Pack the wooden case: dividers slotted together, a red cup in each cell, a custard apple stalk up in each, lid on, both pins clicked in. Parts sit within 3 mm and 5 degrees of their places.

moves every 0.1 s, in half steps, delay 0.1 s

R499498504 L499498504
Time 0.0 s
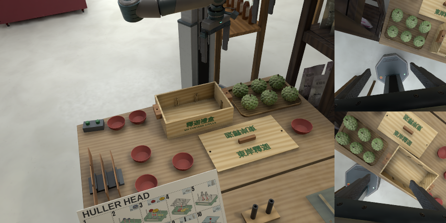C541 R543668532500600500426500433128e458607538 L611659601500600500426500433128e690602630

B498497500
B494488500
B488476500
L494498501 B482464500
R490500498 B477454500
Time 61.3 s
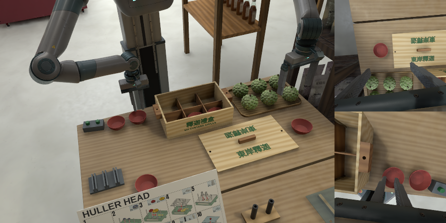C541 R449726513500600500404500474026e378634473 L620689489500600500407500464128e625599572

R485536503
hold
hold
hold
R498514502
R497528504
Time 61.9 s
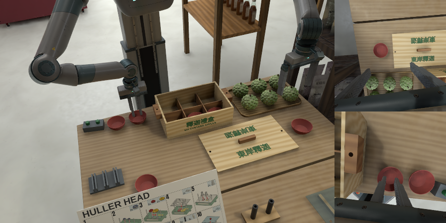C541 R446733513500600500404500474026e376637476 L620689489500600500407500464128e625599572

R497542504
R497540504
R498528502
R500514502498500500500
hold
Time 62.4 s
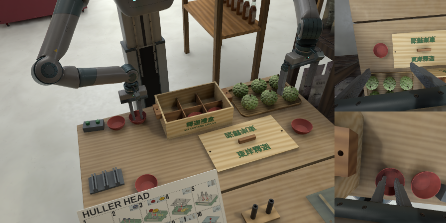C541 R446740513500600500404500474026e376640478 L620689489500600500407500464128e625599572

R498500502
hold
R498498502500500500520
hold
hold
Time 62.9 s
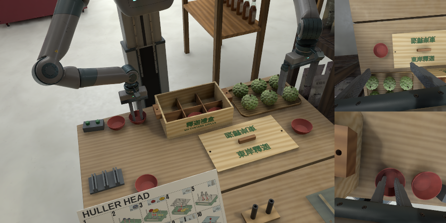C541 R446741513500600499404500474037e377640478 L620689489500600500407500464128e625599572

hold
R498496502500500500505
R500482502
R502462502
R508430501e507470475
R516400503
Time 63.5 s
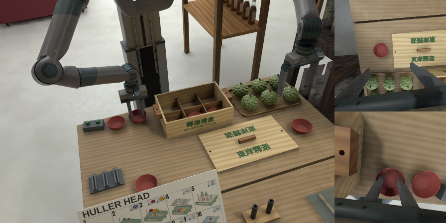C541 R446738514500600499404500474045e377639477 L620689489500600500407500464128e625599572

R528380505
R541376510
R566394516
R592418521
R615452526
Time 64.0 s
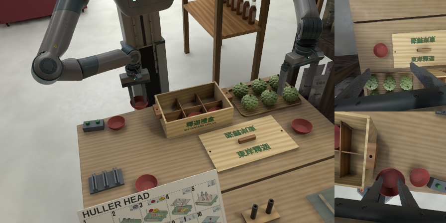C541 R453715515500600499404500474045e383633470 L620689489500600500407500464128e625599572

R627478528
R631494528
R633500531
R633500531
R631502528500500498500
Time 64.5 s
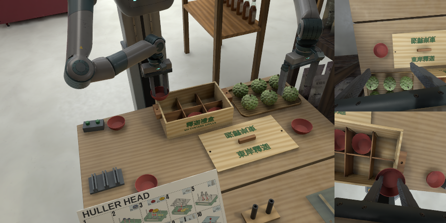C541 R480709520499600499404499474045e413638469 L621689489500600500407500464128e625599572

R629502528
R623502527
R600500523
R570498515
R535498509
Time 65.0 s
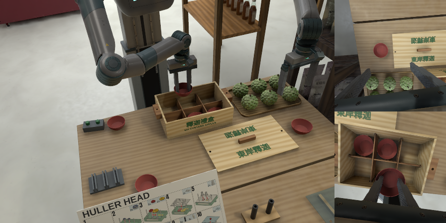C541 R507710526499600500404499474045e440640475 L620689489500600500407500464128e625599572

hold
hold
hold
hold
R498510502
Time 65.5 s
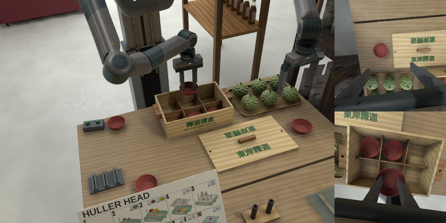C541 R512710527500600500404500474045e444640476 L620689489500600500407500464128e625599572

R498526502
R498556502
R498582502
R498600502
R498604502
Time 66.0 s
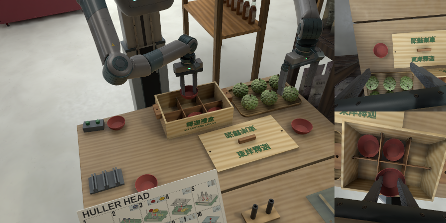C541 R512718527500600500404500474045e443643478 L620689489500600500407500464128e625599572

R498588502
R498570502
R498548502
R498534500
R498518500
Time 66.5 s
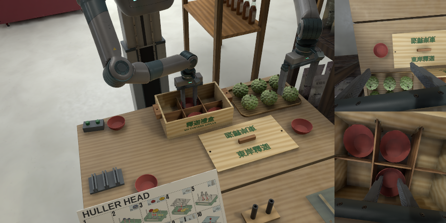C541 R512737527500600500404499474046e441650484 L620689489500600500407500464128e625599572

hold
hold
hold
R498498502500500500490
R498498502500500500490
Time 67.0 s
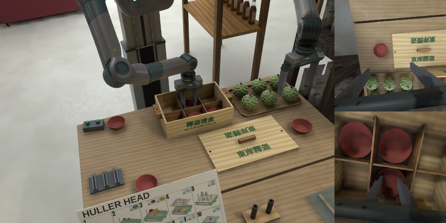C541 R512739527500600500404500474046e441651485 L620689489500600500407500464128e625599572

R498502502500500500490
R498504502500500500490
hold
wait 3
R498496500
R498480500
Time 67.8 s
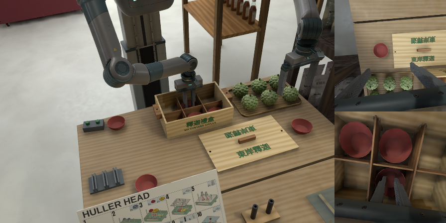C541 R512739527500600499404500473026e441651485 L620689489500600500407500464128e625599572

R498460502
R498422502
R498392500
R495370493
R489372482
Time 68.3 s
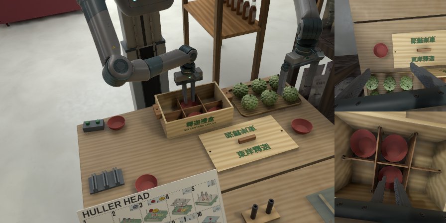C541 R512725527500600499404500473026e442646481 L620689489500600500407500464128e625599572

R473404446
R458442409
R445478380e411456445
R441492371
R441500369
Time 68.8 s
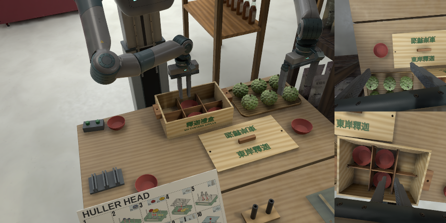C541 R505710511500600500404500473026e434634469 L620689489500600500407500464128e625599572

R443500369
R443502369
R441502369
R441502369
R441504369
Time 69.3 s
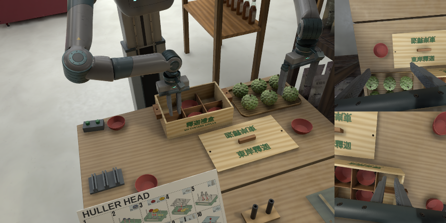C541 R493710483500600500404500473026e415626462 L620689489500600500407500464128e625599572

R443512371
R442522373
R444534376
R443542378
R445548380
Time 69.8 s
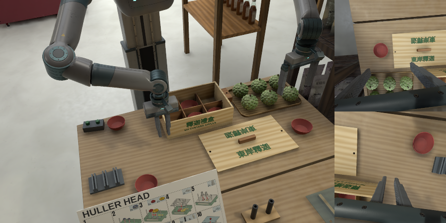C541 R481715455500600500404500473026e401620460 L620689489500600500407500464128e625599572

R445550380
R445552380
R447550380
R447550380
R452546387
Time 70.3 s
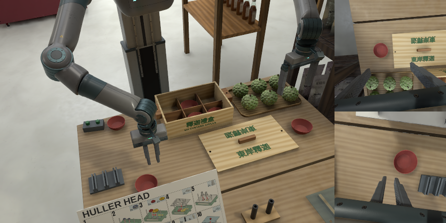C541 R470726429500600501404500473026e399621460 L620689489500600500407500464128e625599572

R458538409
R469526437
R484514466
R492504486
hold
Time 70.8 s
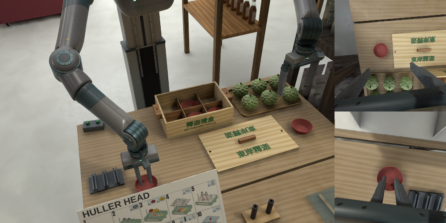C541 R463733413500600500404500473026e405625461 L620689489500600500407500464128e625599572

hold
R501512504
R503526505
R503540505
R500540502
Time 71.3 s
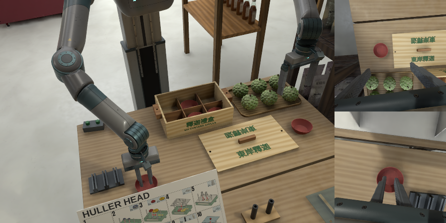C541 R463736413500600500404500473026e406626462 L620689489500600500407500464128e625599572

R497528504
hold
hold
R498498502
hold
R498498502500500500520
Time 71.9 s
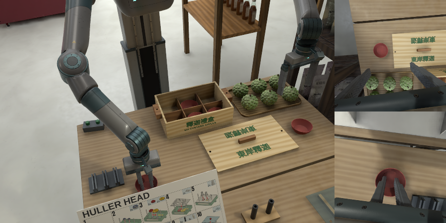C541 R463740413500600500404500473026e409629463 L620689489500600500407500464128e625599572

hold
hold
hold
R500496502500500498506
R499484504
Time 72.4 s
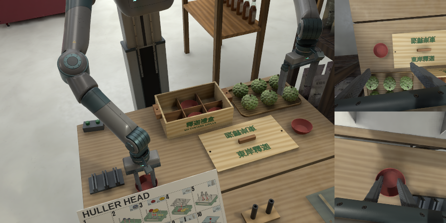C541 R463740413500600500404500473044e409629463 L620689489500600500407500464128e625599572

R502468513
R511448537
R522436565
R532432591
R535436606500500500500
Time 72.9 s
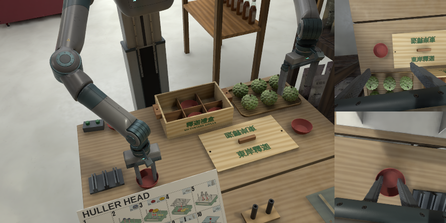C541 R465734418501600500404500474045e403625462 L620689489500600500407500464128e625599572

R538438611
R538440613
R540440613
R538440613
R538442615
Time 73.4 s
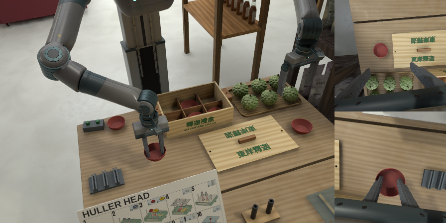C541 R474720441501600499404500474046e397620460 L620689489500600500407500464128e625599572

R539446617
R541458619
R542470622
R544484624
R544494624
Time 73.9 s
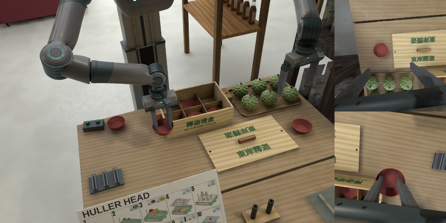C541 R482710465500600499404500474046e401619459 L620689489500600500407500464128e625599572

R542500622
R540500615
R529500593
R520500567
R510500536
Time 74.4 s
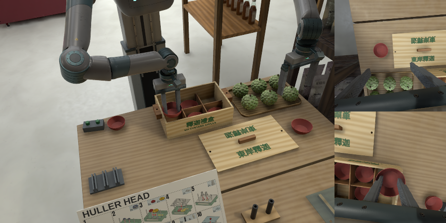C541 R492710490500600499404500473046e413626462 L620689489500600500407500464128e625599572

hold
hold
hold
R498510500
R498528500
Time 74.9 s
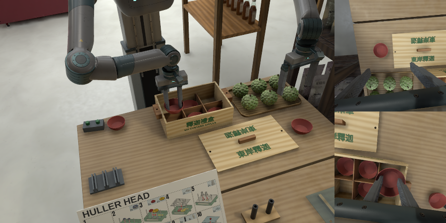C541 R493710495500600500404500474046e416628463 L620689489500600500407500464128e625599572

R498558502
R496582501
R498598502
R496604499
R498590500
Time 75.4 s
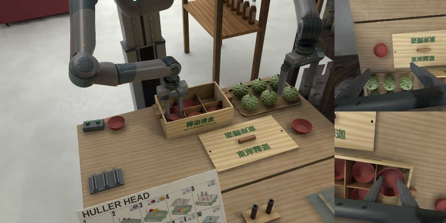C541 R493725495500600500404500474046e416634466 L620689489500600500407500464128e625599572

R498570502
R498548502
R498532502
R498520502
hold
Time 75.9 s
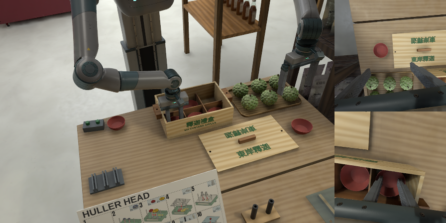C541 R493738495500600500404500474046e417641471 L620689489500600500407500464128e625599572

hold
hold
R498498500500500500490
R498498500502500500490
R498498500500500500490
R498498502500500500490
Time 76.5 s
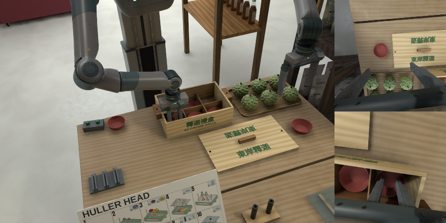C541 R493739494500600500404500473036e417641471 L620689489500600500407500464128e625599572

hold
R498498502
R498496502
R498480500
R498458500
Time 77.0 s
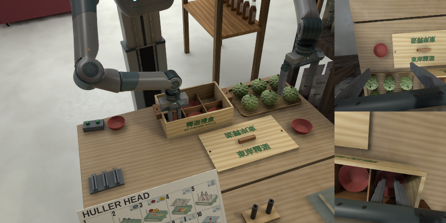C541 R493739495500600500404500473026e417641471 L620689489500600500407500464128e625599572

R500422500
R498392502
R489370502
R475372505
R435404510
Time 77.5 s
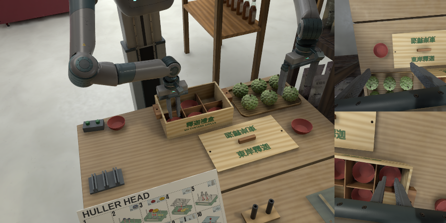C541 R493720494500600500404500473026e416634466 L620689489500600500407500464128e625599572

R397446515
R366482518
R356500520
R356512520
R358524520
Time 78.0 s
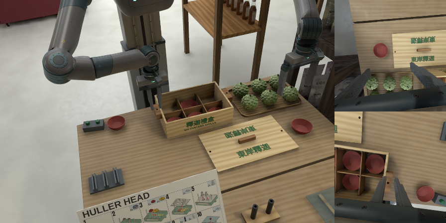C541 R470710497501600500404500473026e397627463 L620689489500600500407500464128e625599572

R364540519
R368552520
R372562519
R372568519
R377570518
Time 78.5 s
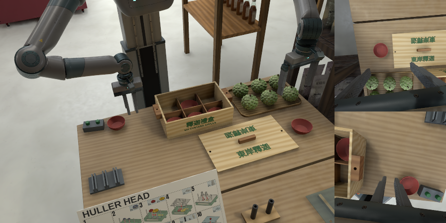C541 R442720501500600500404500473026e369626472 L620689489500600500407500464128e625599572

R383566517
R406552513
R431538510
R462520505
hold
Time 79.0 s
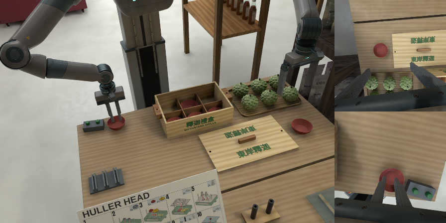C541 R421732504500600500404500473026e350624483 L620689489500600500407500464128e625599572

hold
hold
R501512504
R501526506
R501540506
R499540504
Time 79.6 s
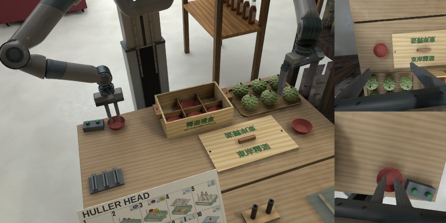C541 R420735505500600500404500474026e350625484 L620689489500600500407500464128e625599572

R499528504
R500512502498500500500
R500502502
hold
hold
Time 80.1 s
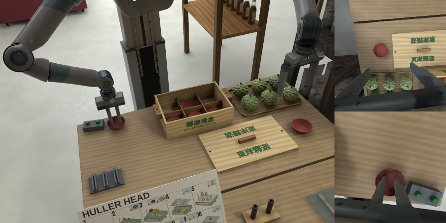C541 R420740505500600500404500474026e351628485 L620689489500600500407500464128e625599572

R498498502500500500520
hold
hold
R500500500
R500496500500500500505
R504482501
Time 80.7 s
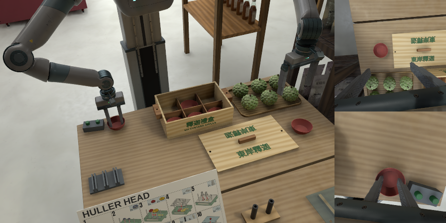C541 R420740505500600500404500474045e351628485 L620689489500600500407500464128e625599572

R509464504
R537440511e521488475
R564422516
R592412521
R603410525
